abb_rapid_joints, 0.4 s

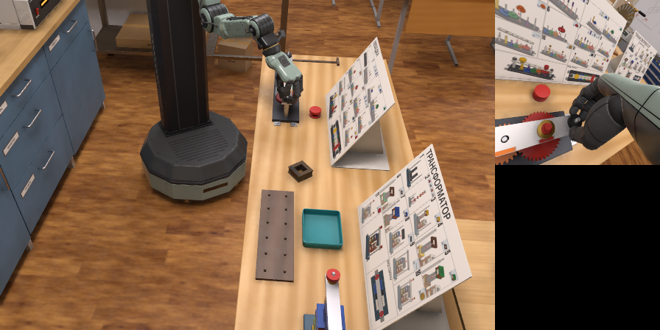R joints -6 26 87 8 -77 -12, 730 113 99, 0 0 -100, 95 32 0, 18, tips 15 36 147, 31 73 149, 7 73 149, -13 48 72. Torso joints 681. Base. Camera 1962 -675 1053, -67 34 -66, 44 90 2
MoveAbsJ [-5.8,26.4,86.9,8.0,-77.2,-11.9], vmax, fine, tool0;
g_MoveTo 18.0;
Set_thumb [14.5,36.1,147.5];
Set_index [31.4,73.3,148.9];
Set_middle [7.2,73.0,149.4];
Set_ring [-13.4,48.4,72.4];
Set_torso [681.4];
Set_base [0.0,0.0,0.0];

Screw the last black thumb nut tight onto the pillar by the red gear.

MoveAbsJ [-12.8,25.9,87.8,-14.8,-79.3,22.5], vmax, fine, tool0;
g_MoveTo 0.0;
Set_thumb [26.4,66.3,136.1];
Set_index [28.9,61.1,144.4];
Set_middle [6.6,57.9,141.6];
Set_ring [-13.4,50.2,67.8];
Set_base [0.1,0.0,0.0];
